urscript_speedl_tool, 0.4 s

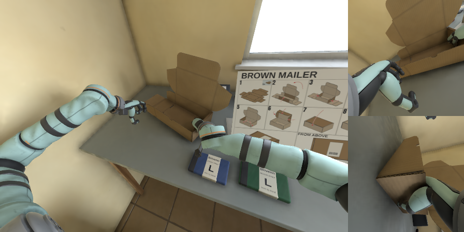R 75 436 401, 30 83 48, -52 -28 81, 5, tips 15 28 104, 18 43 105, 3 48 104. L -183 340 405, 19 98 2, -34 9 -94, 31, tips 13 -9 91, 13 -70 92, 5 -37 62. Base. Head 29 28. Camera 461, -8 65 75, 99 12 0

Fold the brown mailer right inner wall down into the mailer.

speedl(in_tool([-0.032, -0.044, 0.004, -0.20, 0.12, -0.34]), a=5) # right
rq_move(255) # right
set_thumb([-0.001, -0.002, 0.001]) # right
set_index([-0.001, -0.003, -0.002]) # right
set_middle([-0.001, 0.003, 0.000]) # right
speedl(in_tool([0.001, -0.002, 0.000, 0.00, 0.00, 0.00]), a=5) # left
rq_move(156) # left
set_thumb([0.000, 0.000, 0.000]) # left
set_index([0.000, 0.000, 0.000]) # left
set_middle([0.000, 0.000, 0.000]) # left
set_base([0.000, 0.000, 0.000])
set_head([0.00, 0.00])
